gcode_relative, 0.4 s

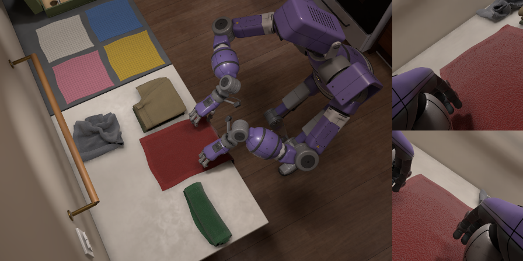R 577 -76 869, 20 4 -98, 98 0 20, 47, tips 15 16 124, 21 77 125, 4 78 125, -12 78 121. L 623 82 849, 7 -4 -100, -100 0 -7, 46, tips 15 -17 124, 21 -78 125, 4 -77 125, -13 -77 122. Base. Camera 961 620 2415, -20 -39 -90, -89 46 0

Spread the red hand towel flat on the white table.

T1 G91 G1 X38.7 Y0.2 Z-2.7 A-0.3 B5.1 C0.0 S46.8
T2 G91 G1 X17.6 Y0.0 Z-2.0 A0.4 B1.4 C0.0 S46.3
